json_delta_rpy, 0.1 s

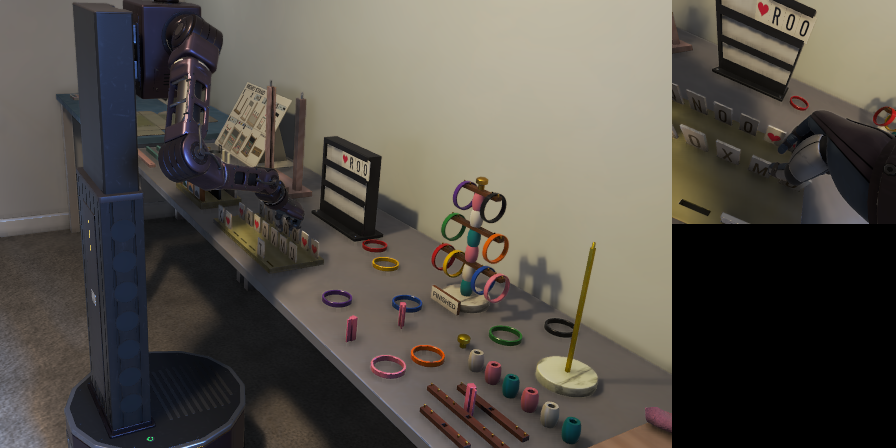R 301 -203 78, 3 35 -94, 100 -9 0, 7, tips 13 25 105, 13 53 105, 5 36 62, -8 34 56, -18 32 50. Base. Camera -499 -1739 738, 49 80 -35, 86 -51 6

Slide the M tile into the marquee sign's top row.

{"arm": {"position": {"x": 1.0, "y": -0.3, "z": -6.0}}}
